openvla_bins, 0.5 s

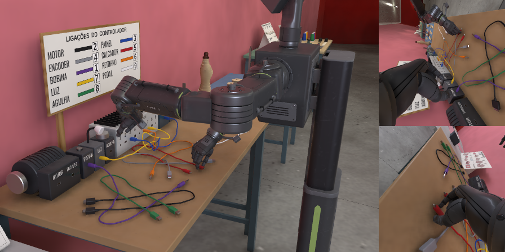R 42 150 1518, -23 86 47, -65 22 -73, 13, tips 12 21 105, 13 56 105, 6 37 62, -9 34 55, -18 33 49. L -195 17 1196, -53 68 51, -46 28 -84, 17, tips 13 -18 104, 13 -60 105, 6 -36 62, -8 -34 56, -18 -33 50. Base. Camera 652, 2 -94 -33

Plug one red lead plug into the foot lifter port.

128 128 128 128 128 128 0 128 133 128 128 122 128 128 128 128 128 128 128 128 128 128 128 128 128 128 128 128 54 128 128 128 128 128 128 128 128 128 128 128 128 128 128 128 128 128 128
